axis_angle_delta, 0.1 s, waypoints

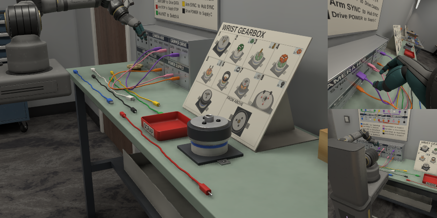R 529 194 975, 48 3 -88, 8 -100 1, 14, tips 13 20 105, 13 58 106, 5 36 61. Base. Camera -57 -1496 1224, 35 89 -30, 93 -38 -4

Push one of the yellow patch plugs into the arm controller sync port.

position: -1.1 0.0 0.0; rotation: 0.00 -0.09 1.00 15.3; gripper: 1.4; thumb: 0.0 0.0 0.0; index: 0.0 0.0 0.0; middle: 0.0 0.1 0.0
base: 0.0 0.0 0.0
